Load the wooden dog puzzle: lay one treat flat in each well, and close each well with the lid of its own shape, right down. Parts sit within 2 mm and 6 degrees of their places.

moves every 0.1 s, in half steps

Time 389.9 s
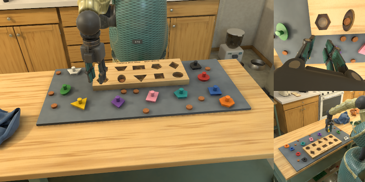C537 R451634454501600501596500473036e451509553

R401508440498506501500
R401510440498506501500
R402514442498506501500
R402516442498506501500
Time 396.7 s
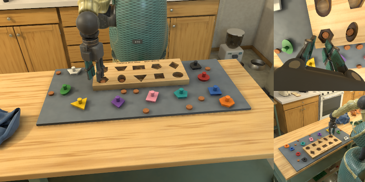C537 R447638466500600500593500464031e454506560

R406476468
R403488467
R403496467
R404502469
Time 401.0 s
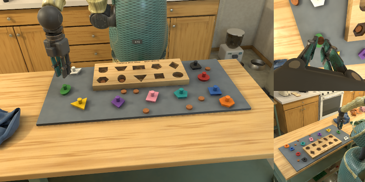C537 R418631466500600499593500464020e435505562

R590498560
R590506560
R587514560
R587522560
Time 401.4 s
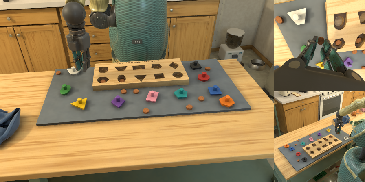C537 R438633479500600500593500464020e447501572

R586530558
R579534553
R559536539
R535530523
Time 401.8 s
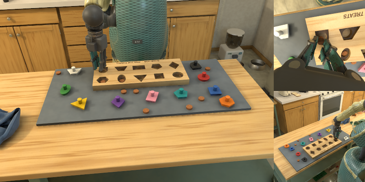C537 R452640489499600500593500464020e456501577

R514518508
R504506502
hold
hold
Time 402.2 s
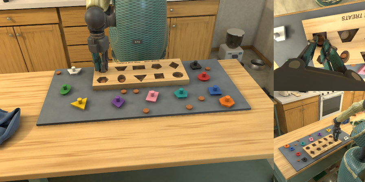C537 R453642490500600500593500464020e457501576

R500508500
R500514500
R500512500
R500504500500500500511
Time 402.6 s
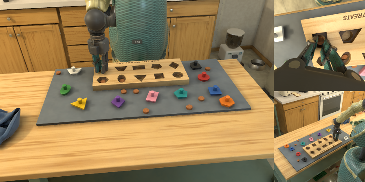C537 R453644490500600500593500464020e457501575

hold
hold
hold
hold
hold
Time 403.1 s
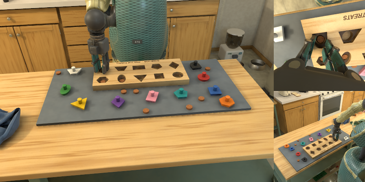C537 R453644490500600500593500464031e456501575

R488480500
R471464501
R437462503
R406472503500500500505
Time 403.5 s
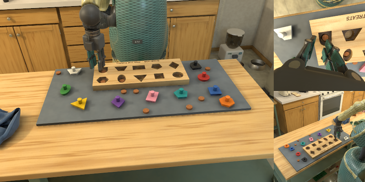C537 R446638490500600500593500464031e452500579

R391486500
R384498502
R385506503
R387510502
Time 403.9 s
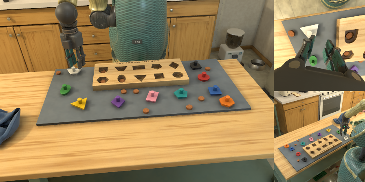C537 R422637491501600500593499464036e437499579

R386512501
R392514502
R410514502
R436510501
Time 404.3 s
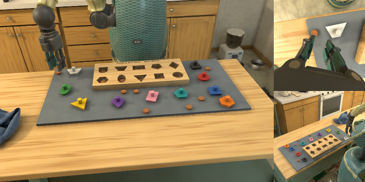C537 R399640491501600500593499464036e424501577

R465506500
hold
hold
hold
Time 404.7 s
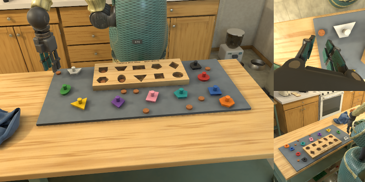C537 R395641491500600500593500464036e421502576

R505530513
R509556527
R507552524
R504530511
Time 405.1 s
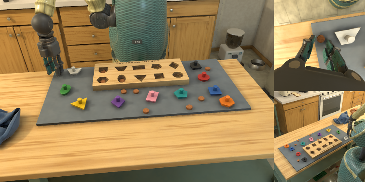C537 R396649495500600500593500464036e421503573

R502512503
hold
hold
R500498500500500500482
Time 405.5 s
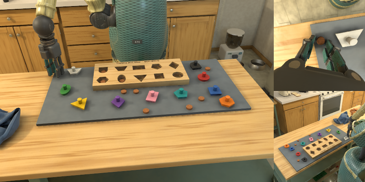C537 R396651495500600500593500464036e421503572

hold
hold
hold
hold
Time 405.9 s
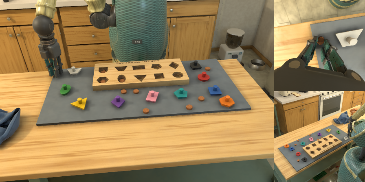C537 R396651495500600500593500464020e420503572

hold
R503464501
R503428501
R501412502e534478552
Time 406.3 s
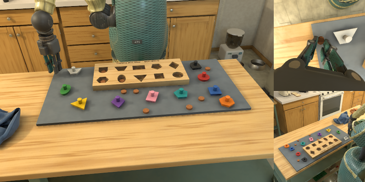C537 R396643495500600500593500464020e422501577

R500416500e584482527
R499418498e633488504
R503416498e643498493
R503414501e627506494
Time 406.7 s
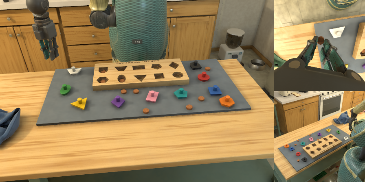C537 R396625495500600500593500464020e446499581

R499418498e605510496
R499448498e562508495
R502482499e521504497
hold
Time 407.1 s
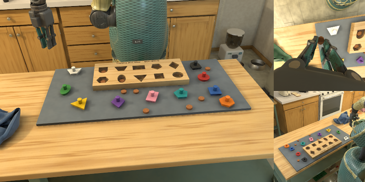C537 R397613495500600499593500464019e460500581

R498502501
hold
hold
hold
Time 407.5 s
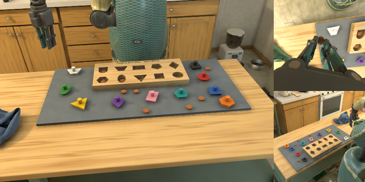C537 R396613495500600500593500464019e460500581

R500502500
Re498494492
Re497488490
Re494484490
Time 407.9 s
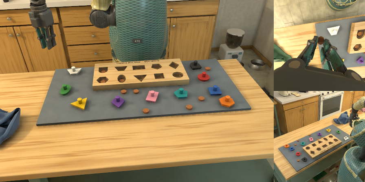C537 R396613495500600500593500464019e460498580

Re493482488
Re493478488
R500500500e492474486
Re490472483
